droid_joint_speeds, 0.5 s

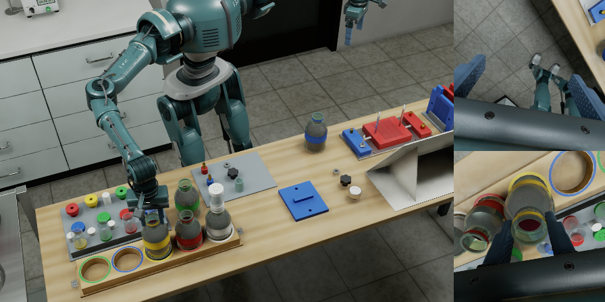R joints 86 72 -96 62 93 -81 26, 454 -591 981, 0 0 -100, -59 -81 0, 41. L joints 105 84 -91 110 -84 102 -136, 372 419 1119, 1 0 -100, 29 -96 1, 110. Torso joints 471. Base. Camera 1334 -1057 2169, -55 47 -69, 68 73 -3

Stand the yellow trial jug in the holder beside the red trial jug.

[-0.06, -0.01, 0.00, -0.01, 0.01, 0.06, 0.00, 0.71, 0.00, 0.00, 0.00, 0.00, 0.00, 0.00, 0.00, 0.00, 0.000, 0.000, 0.000, 0.000]
